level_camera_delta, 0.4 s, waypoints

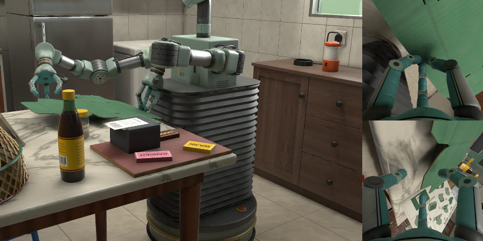R -536 397 1711, 21 64 -74, 17 -77 -62, 72, tips 0 -44 146, 38 22 147, -38 22 147. L -147 444 1741, -34 91 -25, -73 -42 -54, 8, tips 0 12 147, 11 -6 147, -10 -6 146. Base. Camera 453, 1 27 96, 100 -2 0

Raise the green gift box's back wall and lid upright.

R527497463500499500499t500502500i498499500m502499500 L500501500500500500501t500500500i500499501m498500501 B500500500
